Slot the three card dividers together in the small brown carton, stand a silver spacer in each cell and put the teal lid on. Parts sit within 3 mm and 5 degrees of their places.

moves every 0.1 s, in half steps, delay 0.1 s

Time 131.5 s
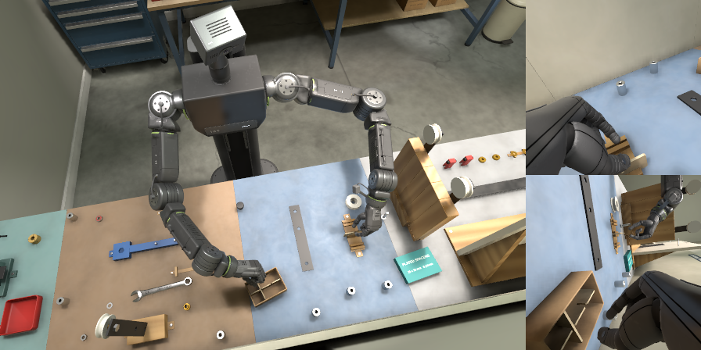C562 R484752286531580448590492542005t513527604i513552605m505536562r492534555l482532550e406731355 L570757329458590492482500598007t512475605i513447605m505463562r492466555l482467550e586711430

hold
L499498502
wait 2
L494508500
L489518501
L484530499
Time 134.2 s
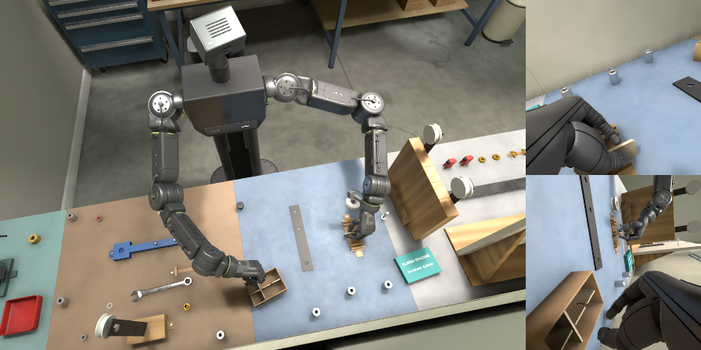C562 R484752286531580448590492542005t513527604i513552605m505536562r492534555l482532550e406731355 L567767329458591492483500599001t513471605i513450605m505463562r492466555l482467550e585715429

Lt500495500i501505500
Lt500495500i501505500
Lt500497499i500503499
Lt501493497i501508497m500500498r500500498l500500499
Li501508496m500500497l501500498
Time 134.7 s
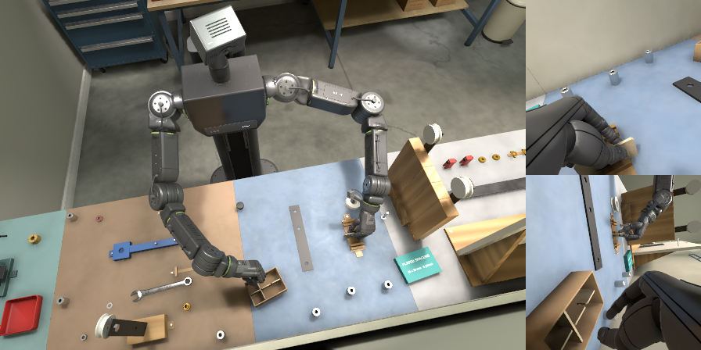C562 R484752286531580448590492542005t513527604i513552605m505536562r492534555l482532550e406731355 L567766329458591492483501599000t513467605i514454606m505463562r492466555l482467550e585715429

Lt501487496i502509497r500500497
Lt501487497i501506498m500500497l501499498
Lm500500497r500500498l500500498
hold
Lm500500497r500500498l500500498
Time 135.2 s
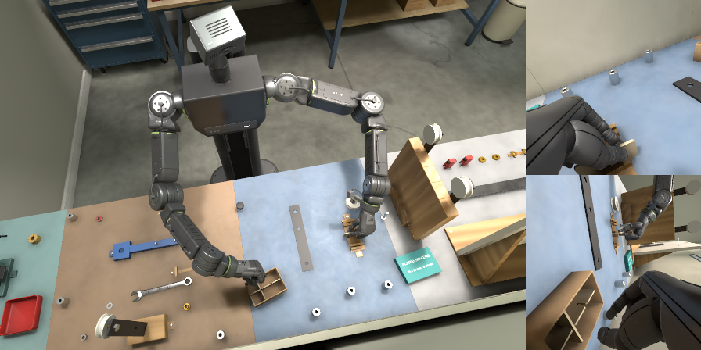C562 R484752286531580448590492542005t513527604i513552605m505536562r492534555l482532550e406731355 L567766329458591492483500599000t513468606i514457605m505463558r492466552l482467547e585715429

R497498501499504502500t500498500i499501500
R496496499499508504500e497492497
R494494494499516508500 Lt501488496m500499498r500499498l500499499
R491492489498526514500i500501500
R488490484496534518500 L497500501
